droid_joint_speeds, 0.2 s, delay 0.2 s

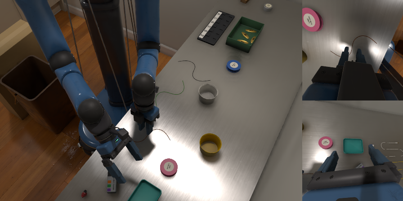R joints -28 29 81 9 -66 142, 659 132 130, 54 45 -71, 82 -48 31, 94. L joints -4 4 115 1 -109 -34, 476 184 53, 17 -2 -98, -61 -79 -9, 26. Torso joints 705. Camera 984 218 968, -57 -1 -82, 4 100 -3

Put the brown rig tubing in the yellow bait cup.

[0.00, 0.00, 0.00, 0.00, 0.00, 0.00, 0.00, 0.01, 0.11, -0.33, 0.02, -0.01, 0.00, 0.84, 0.000]
